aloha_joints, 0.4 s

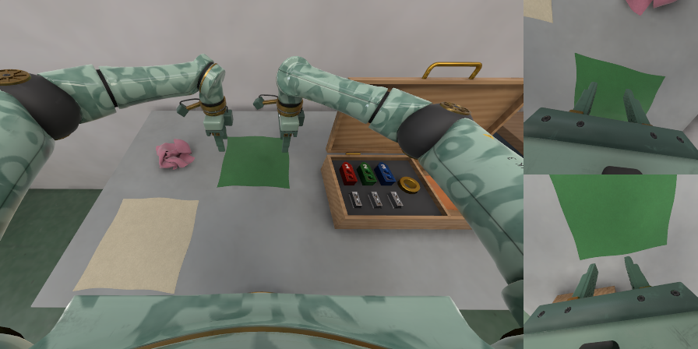R joints 87 14 -83 68 114 -111 -1, 566 -74 125, 0 -1 -100, 100 1 0, 49. L joints 98 21 -102 72 -114 95 -69, 571 131 123, 0 0 -100, 100 -1 0, 48. Torso joints 329. Base. Head 0 54. Camera 142 0 535, 58 0 -81, 0 -100 0
[1.708, 0.373, -1.782, 1.251, -1.989, 1.651, -1.207, 0.44, 1.517, 0.238, -1.442, 1.184, 1.998, -1.936, -0.018, 0.44, 0.329, 0.000, 0.000, 0.000, 0.001, 0.950]

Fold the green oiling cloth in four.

[1.793, 0.406, -1.813, 1.343, -1.957, 1.641, -1.153, 0.44, 1.567, 0.274, -1.439, 1.280, 2.030, -1.970, 0.057, 0.44, 0.287, 0.000, 0.000, 0.000, 0.000, 0.950]
